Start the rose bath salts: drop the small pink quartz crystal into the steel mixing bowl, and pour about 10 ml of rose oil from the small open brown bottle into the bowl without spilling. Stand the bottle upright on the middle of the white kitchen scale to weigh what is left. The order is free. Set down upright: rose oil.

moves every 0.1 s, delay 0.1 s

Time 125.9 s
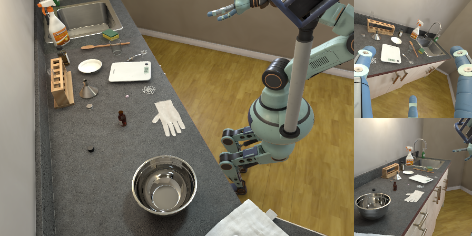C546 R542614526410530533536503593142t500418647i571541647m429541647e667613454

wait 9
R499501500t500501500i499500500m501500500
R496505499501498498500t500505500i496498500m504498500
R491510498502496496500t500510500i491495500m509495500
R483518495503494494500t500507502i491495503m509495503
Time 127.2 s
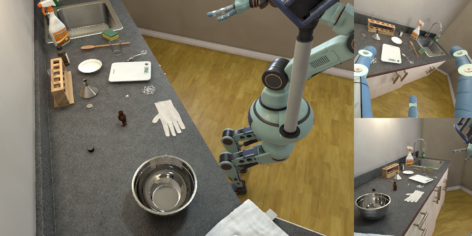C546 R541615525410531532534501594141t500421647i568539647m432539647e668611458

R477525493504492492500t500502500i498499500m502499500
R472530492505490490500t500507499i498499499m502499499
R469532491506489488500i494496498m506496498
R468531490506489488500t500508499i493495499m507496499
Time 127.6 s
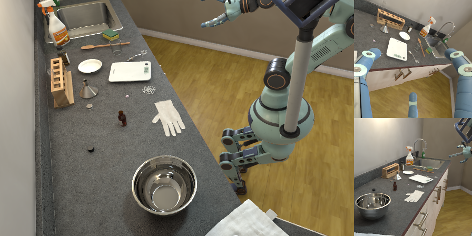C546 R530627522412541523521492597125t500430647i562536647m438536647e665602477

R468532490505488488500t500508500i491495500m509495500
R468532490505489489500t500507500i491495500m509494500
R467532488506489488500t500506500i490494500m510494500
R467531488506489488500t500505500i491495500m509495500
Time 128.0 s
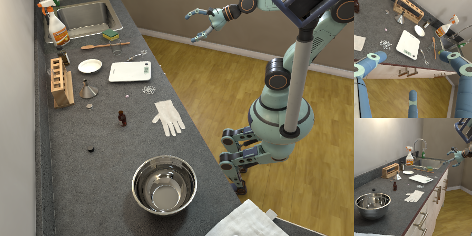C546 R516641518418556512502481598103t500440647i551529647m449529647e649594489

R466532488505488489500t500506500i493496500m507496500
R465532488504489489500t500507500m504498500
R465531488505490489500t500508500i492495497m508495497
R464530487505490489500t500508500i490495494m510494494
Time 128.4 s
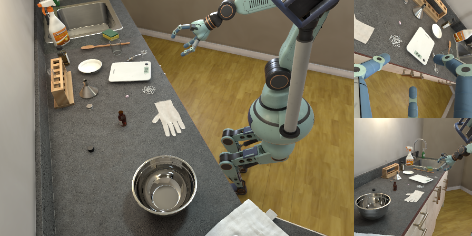C546 R499658512429571503479475595083t500448647i542524646m458524646e627589497

R463530486504490490500t500510497i489494491m511494491
R461530485504490490500t500512493i494497494m506497494
R460529485504491490500t500512490i492495491m508495491
R459528484504492491500t500512489i496498494m504498494
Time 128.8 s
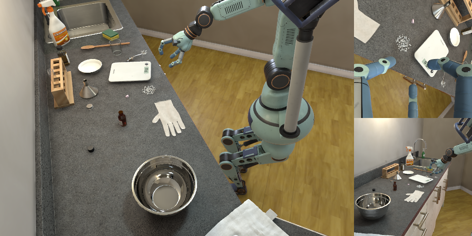C546 R485669507440580499464474589059t500460642i531518638m469518638e602591500

R458527483503493492500t500510492i492495495m508495495
R456524482502495493500t500507496i492495498m508496498
R455521481502497494500t500504499i495497500m505497500
R455519480501499495500t500503500i496498500m504498500
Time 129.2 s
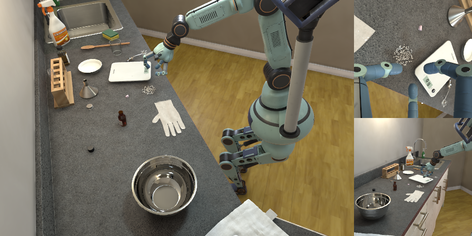C546 R467681500451587498452476585037t500472633i522513633m477513633e578600500

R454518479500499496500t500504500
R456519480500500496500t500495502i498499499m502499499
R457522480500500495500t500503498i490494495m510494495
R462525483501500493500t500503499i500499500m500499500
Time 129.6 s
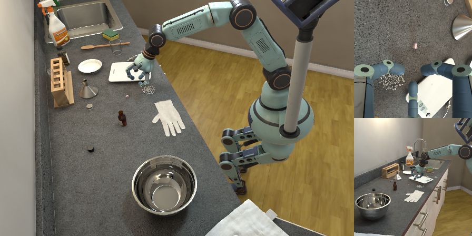C546 R447690491459591498450479584033t500472634i520512632m480512632e555616496

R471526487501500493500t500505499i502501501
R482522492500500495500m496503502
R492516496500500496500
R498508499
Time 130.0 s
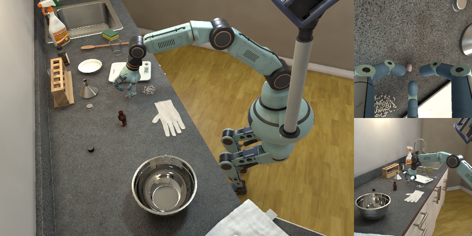C546 R437700487468595498448484584029t500477632i520511632m481511632e543632493

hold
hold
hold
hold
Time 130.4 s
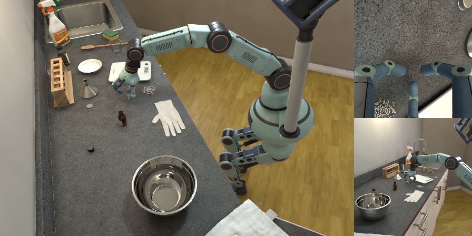C546 R437702486469595498448484584030t500477633i520512632m481512632e543632493

hold
R496498502500501502500
R491496505499501504500
R484495509499502507500
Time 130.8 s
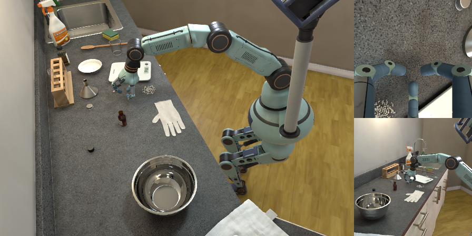C546 R435701487466594498449483584030t500477633i520512632m481512632e542632494

R478496513499504510500
R475498514499504512500
R475500514498504512500
R480501511499503509500
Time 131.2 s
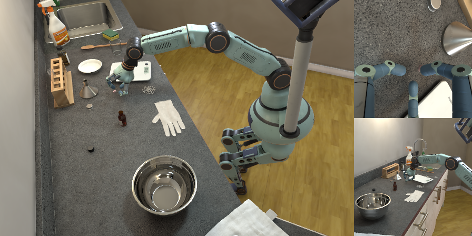C546 R424700493452588499457477587030t500477633i520512632m481512632e541634496

R486502507500502506500
R494502503500501503500
hold
R500499500
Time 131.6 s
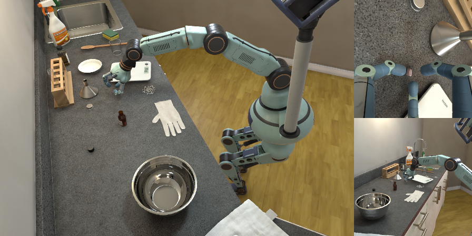C546 R421700496447585500460475588030t500477633i520512632m481512632e540636497

hold
Rt500506500i496498500m504497500
R498501500
R496502501i496498500
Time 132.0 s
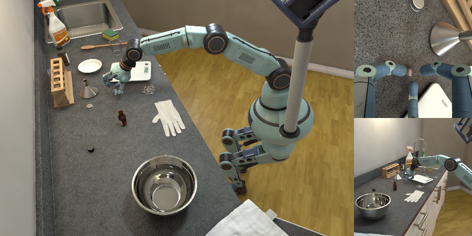C546 R420700495447585500460475588022t500482633i517510633m484510632e540636497

R494502501t500504500i496498500m504498500
R494501501t500503500i496498500m504498500
R495502501t500499500i499499500m501499500
R495501501t500499500i499499500m501499500
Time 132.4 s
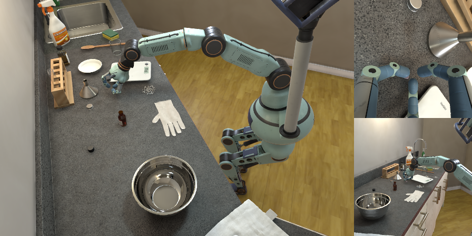C546 R418701496447585500460475588015t500485633i514508633m487508632e538640497

R494502501t500502499i496498498m504498498
R494502501t500507496i491495494m509495494
R495501501t500510494i487493491m512493491
R495501501t500501500i499499500m501499500
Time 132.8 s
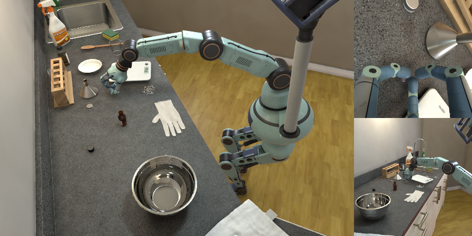C546 R416702496447585500460475588001t500490629i507504628m493504628e536644497

R494501501t500496504i505503505m495503505
R494503501t500495504m494504505
R495503501
R498504501
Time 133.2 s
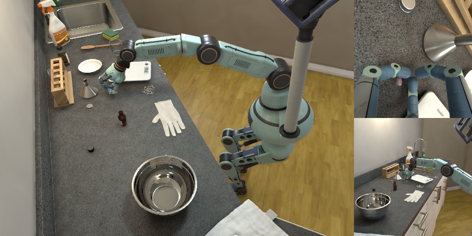C546 R413703497447585500460475588011t500486633i512507633m489507632e533650497

R499504500
R500505500
R500506500
R500506500
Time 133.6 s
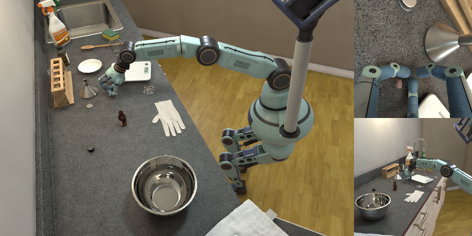C546 R413705497447585500460475588012t500486633i512507633m488507632e533650497

R500506500
R500505500
R500505500
R500500500
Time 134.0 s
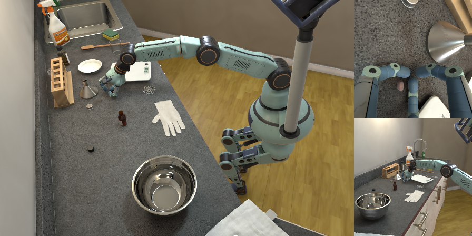C546 R413706497447585500460475588012t500486633i512507633m489507632e533650497

hold
hold
hold
hold
hold
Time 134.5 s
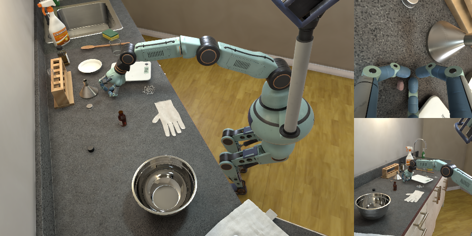C546 R413706497447585500460475588012t500486633i512507633m488507632e533650497

R504499500
R509499500500500499500
R512499500500500498500
R513500500500500497500
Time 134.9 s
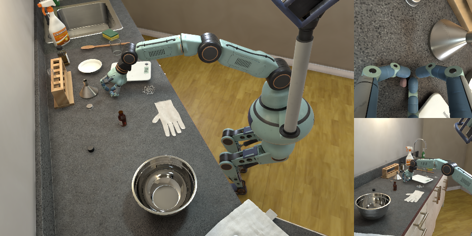C546 R416706497448586500460476588012t500486633i512507633m488507632e536644497

R513500500500500497500
R513500501500500496500
R512500501500499496500
R512500500500499496500
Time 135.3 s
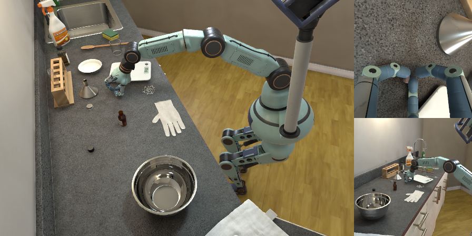C546 R422706497453588500458478588012t500486633i512507633m488507632e538639497

R513500500500500496500
R512500500500500496500
R512501500500500496500
R512500500500500496500
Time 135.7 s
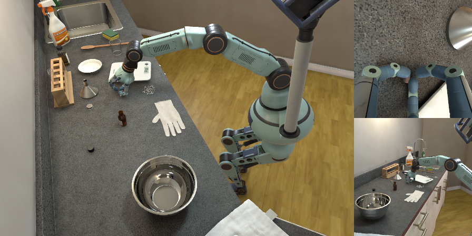C546 R428706497458591499457480588012t500486633i512507633m488507632e540636497

R513500500500500496500
R513500501500500496500
R512500501500500496500
R512500500500500496500
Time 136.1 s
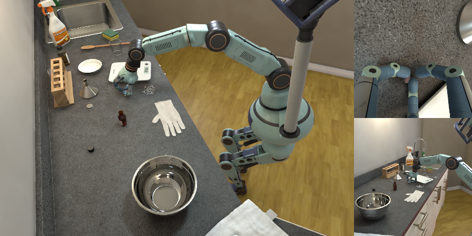C546 R433706497463593499456483588012t500486633i512507633m488507632e542632498

R513501500501500496500
R512500500501499496500
R512500500500499496500
R513501500500500496500
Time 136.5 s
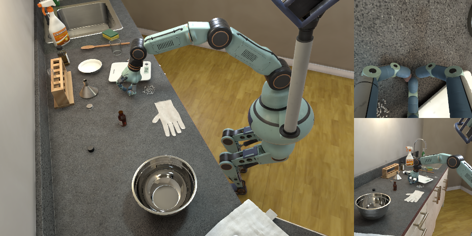C546 R439706497468595500454485587012t500486633i512507633m488507632e544629498

R513501500500500496500
R512499500500500496500
R512500501500500496500
R512501501500500496500
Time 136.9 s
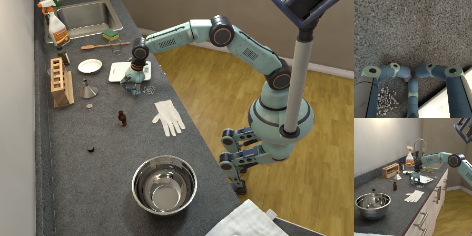C546 R444706497474596500453488588012t500486633i512507633m488507632e546627498

R512500500500500496500
R510499500500500497500t500494500i505503500m495503500
R506495500500500497500t500491500i508504500m492504500
R503492500500500496500m493504500
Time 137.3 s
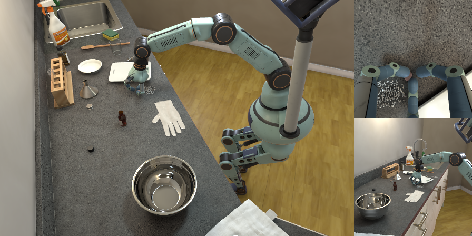C546 R449706497478598499453490588021t500481633i515509633m484509632e547625498

R501493500500499496500
R502495500501499495500
R502496500501500494500
R502498500500500494500
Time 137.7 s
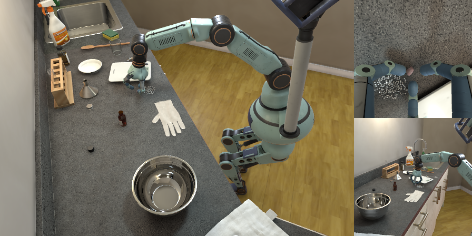C546 R450703497486599500451493587030t500477633i520511633m480511633e545628498

R503500500500500494500
R503499500500500495500
R503500500500499495500
R503500500500499494500
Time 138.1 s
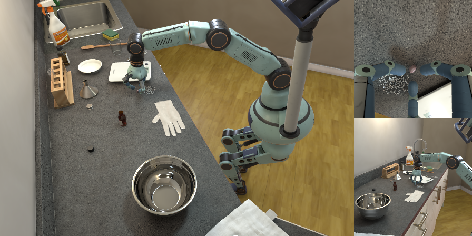C546 R451703497495600500450498587030t500477633i520511633m480511633e542632497

R503501500500500494500
R503501500501500496500
R502500500501500498500
R501499500500500499500
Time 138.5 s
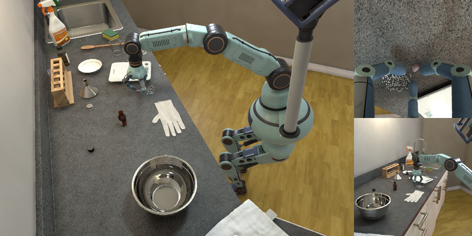C546 R453703497500600500450500587030t500477633i520511633m480511633e540636497

hold
hold
R499501500
R498503500
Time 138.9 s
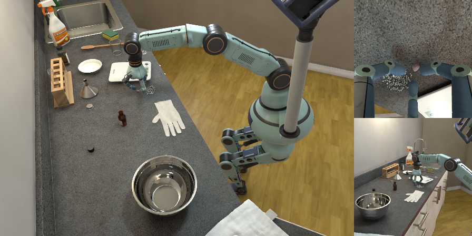C546 R452703497500600500450500587030t500477633i520511633m480511633e539637497

R497505499
R497506499
R497505499
R497504499
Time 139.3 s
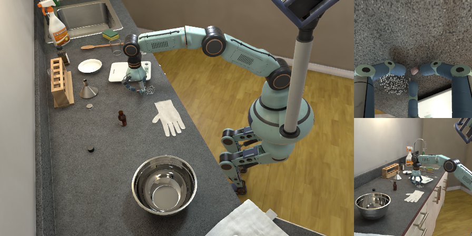C546 R451705497500600500450500587030t500477633i520511633m480511633e538639497

R497505499
R498506500
R499506500
R500505500
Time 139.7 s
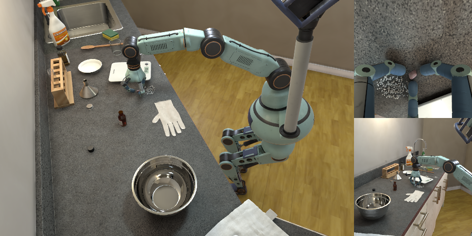C546 R450708496500600500450500587030t500477633i520511633m480511633e537641497

R500505500
R500500500i500501500
hold
hold
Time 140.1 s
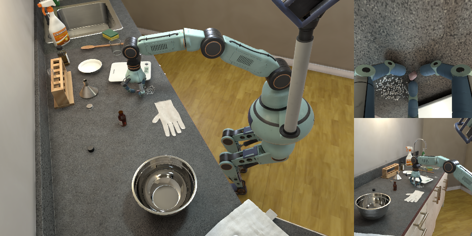C546 R450708496500600500450500587030t500477632i519511632m480512632e537641497

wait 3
R500500501
R501501502t500505500i496497500m504498500
hold
Rm504498500
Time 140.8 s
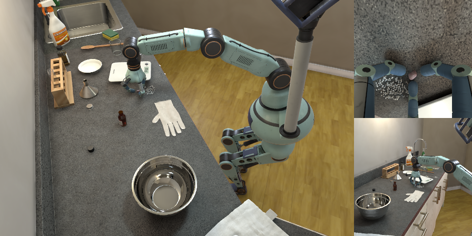C546 R451708497500600500450500587026t500479632i518511632m482511632e538640497

Rt500503500i496498500m504497500
Rt500503500i496498500m504497500
Rt500503500i496498500m504497500
Rt500504500i496498500m504498500
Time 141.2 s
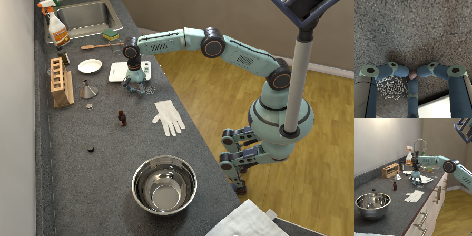C546 R451708497500600500450500587016t500484632i513508632m486508632e538640497

Rt500504500i496498500m504498500
Rt500504500i496498500m504498500
Rt500499500i499499500m501500500
Rt500501498i497498497m503498497
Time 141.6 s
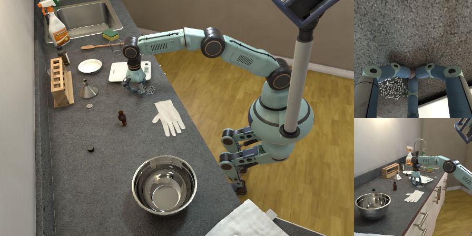C546 R451708497500600500450500587009t500487633i510506633m490506633e538640497

Rt500502497i496497496m504497496
Rt500504498i496497497m504497497
hold
hold
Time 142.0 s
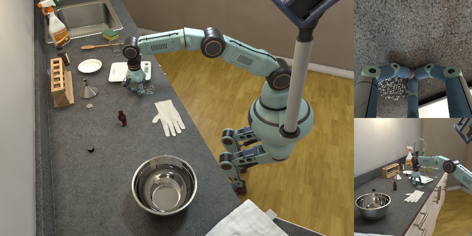C546 R451708497500600500450500587008t500486632i509506631m490506632e538640497

R500496499
R500491498
R501486495500500502500
R503484489500500504500
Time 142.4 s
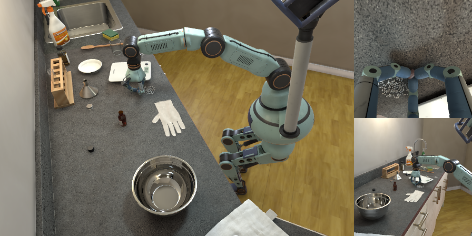C546 R451705496500600500450500587008t500487632i509506632m490506632e538639497

R507480476500499507500
R510478464500499510500
R513479455499499513500
R515483450499499515500
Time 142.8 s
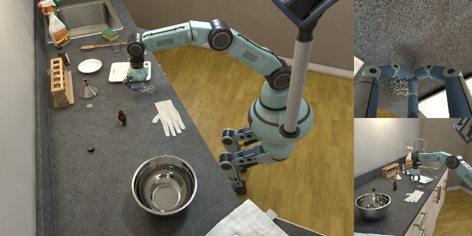C546 R453697484488599500450494586008t500487632i509506632m490506632e549623492

R515486448499498515500
R515486448499497514500i497498498m503496498
R514486448498496513500
R514485448498495512500
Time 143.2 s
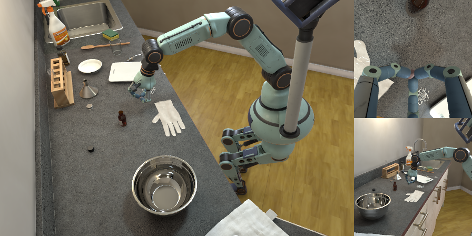C546 R459691462466594499449483585008t500487632i509506632m490506632e563611486

R514484449498494511500
R514484449498492509500
R514484449498491508500
R513485449498492507500
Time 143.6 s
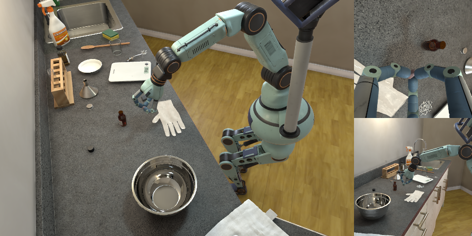C546 R464683439453588493444477580008t500487632i509506632m490506632e570606481

R513484448498492506500i498497499
R512486449498492505500
R511488448499493504500
R511490447499494503500
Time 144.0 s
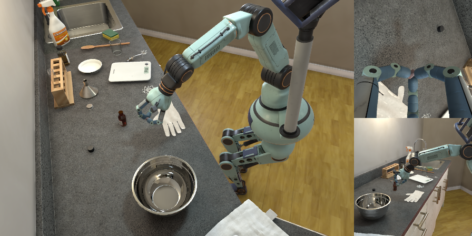C546 R469677416447583485437473573008t500486632i510506632m490506632e572607474

R512491446499495502500
R511491446499495501500
R510491447499495501500
R511493446500496500500
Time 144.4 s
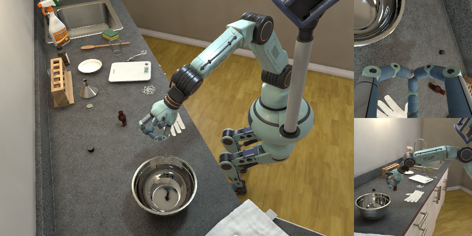C546 R473673393446582480433472568008t500486633i510505632m490506632e570612463

R511498446500496500500
R510504446499496500500
R509513449499496500500
R509523453499497500500
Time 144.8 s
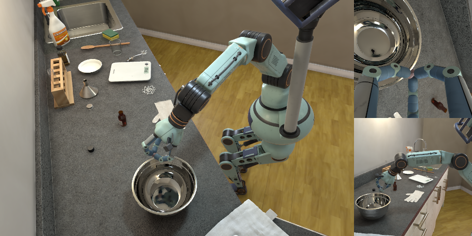C546 R478673369447582477429472564008t500486633i510505632m490506632e567624447

R507535462500497500500
R506544471
R503546482
R501541490499499500500
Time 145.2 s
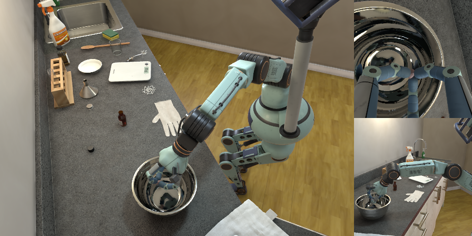C546 R480689354448582476427472562008t500486633i510505632m490506632e566636437

R501529496
R500519499
R500510500
hold
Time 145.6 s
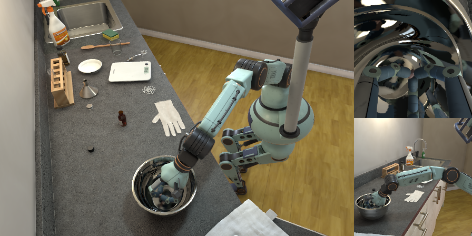C546 R481701352449582475426472561008t500486633i510505632m490506632e565638436

R500500501
hold
Rt500503498i499498499m502497498
Rt500501499i500499499m501499499
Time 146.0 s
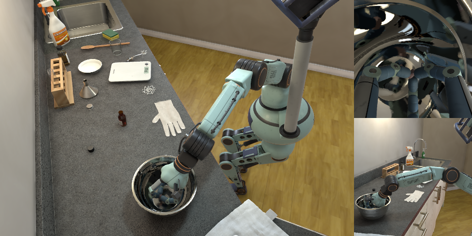C546 R481701352449582475426473562008t500486633i510505632m490506632e565637437

Rt500499500i501501500m499501500
Rt500497500i503502500m497502500
Rt500495500i504503500m495503500
Rt500493500i507504500m493504500
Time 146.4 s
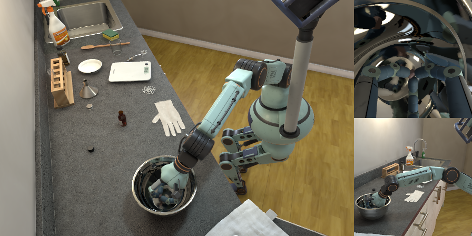C546 R481701352449582475426473562014t500483633i512507632m488507632e565637437

Rt500496500i505503500
Rt500499500
R500499500
R500493500
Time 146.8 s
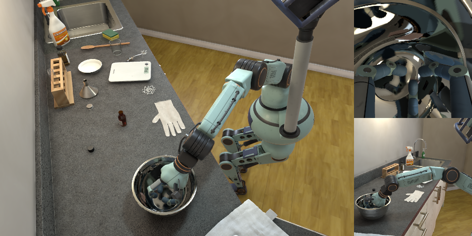C546 R481701352449582475426473562024t500480633i517510632m483510632e565637437

R500483501
R499469503
R498458506t500494500i505503500m495502500
R497453512m495503500
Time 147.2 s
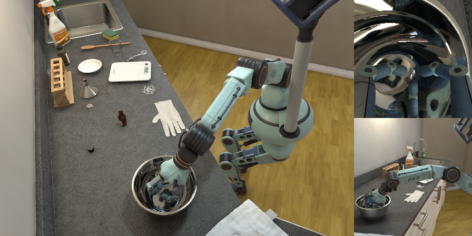C546 R480691353449582475426473561024t500480633i517510632m482510632e566635438

R495452520m496502500
R492458530t500492500i508504500m493504500
R489467538501499500500t500496500i504502500m496502500
R487478546t500492504i510506507m490506507
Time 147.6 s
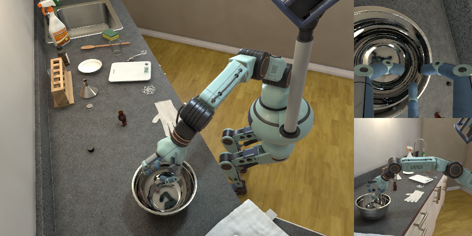C546 R478672363449582475426472561040t500471633i524514632m476514632e567625447

R485490550t500494505i507504506m493504506
R484498552500499500500t500488512i511507513m489506513
R483503553t500494507i504503505m496503505
R483505551t500487507i510506506m489506506
